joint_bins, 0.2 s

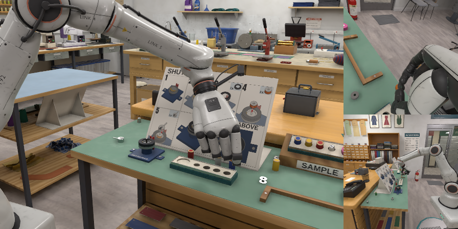R joints 40 25 90 -65 89 110, 424 -500 85, 14 -23 -96, -91 -40 -3, 5, tips 24 47 154, 26 83 156, 9 64 89, -14 61 79, -31 60 72. Torso joints 424. Camera -317 -595 447, 89 33 -31, 35 -94 2

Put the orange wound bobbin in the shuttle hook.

116 104 160 128 103 155 0 128 128 128 128 128 128 128 128 128 128 128 128 128 128 128 128
